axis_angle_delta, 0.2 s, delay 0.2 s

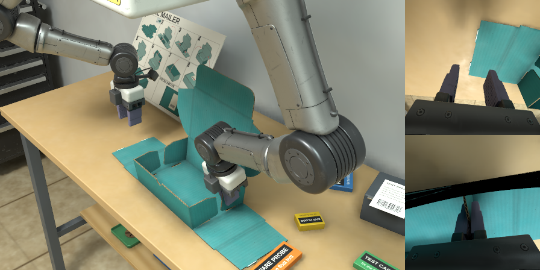R 161 -119 46, 25 0 -97, -1 -100 0, 3. L 136 278 97, 0 0 -100, -1 -100 0, 43. Base. Camera -448 -766 773, 53 66 -53, 77 -63 0

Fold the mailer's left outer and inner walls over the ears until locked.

right position: -0.1 0.0 -0.3; rotation: -0.37 0.82 0.44 0.6; gripper: 0.3
left position: 0.0 1.2 -5.4; rotation: -0.85 0.47 -0.23 0.1; gripper: 2.9
base: 0.0 0.0 0.0
